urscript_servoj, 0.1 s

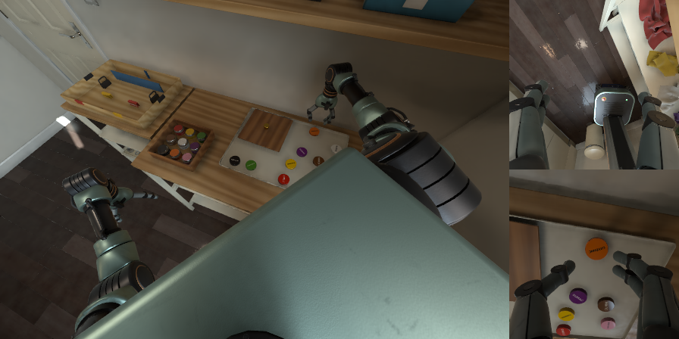R joints 16 56 61 52 -89 112, 429 -653 954, -1 -1 -100, -71 -70 1, 54, tips 0 -36 145, 12 35 147, -12 35 147. L joints 24 0 78 0 -101 90, 544 237 896, 0 0 -100, 0 -100 0, 126, tips 0 75 145, 12 -74 147, -12 -74 147. Torso joints 831. Base. Camera 107 -39 1574, 39 -28 -88, -58 -82 0
servoj([0.2772, 0.9732, 1.0638, 0.9117, -1.5479, 1.9486]) # right
rq_move(145) # right
set_thumb([0.000, -0.036, 0.145]) # right
set_index([0.012, 0.035, 0.147]) # right
set_middle([-0.012, 0.035, 0.147]) # right
servoj([0.4149, 0.0002, 1.3531, -0.0009, -1.7675, 1.5705]) # left
rq_move(0) # left
set_thumb([0.000, 0.075, 0.145]) # left
set_index([0.012, -0.074, 0.147]) # left
set_middle([-0.012, -0.074, 0.147]) # left
set_torso([0.831])
set_base([0.000, 0.000, 0.0000])

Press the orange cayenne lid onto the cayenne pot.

servoj([0.2831, 0.9364, 0.9989, 0.8789, -1.4986, 1.9102]) # right
rq_move(132) # right
set_thumb([0.000, -0.039, 0.145]) # right
set_index([0.012, 0.039, 0.147]) # right
set_middle([-0.012, 0.039, 0.147]) # right
servoj([0.4162, 0.0001, 1.3503, -0.0008, -1.7666, 1.5705]) # left
set_base([0.000, 0.000, -0.0004])
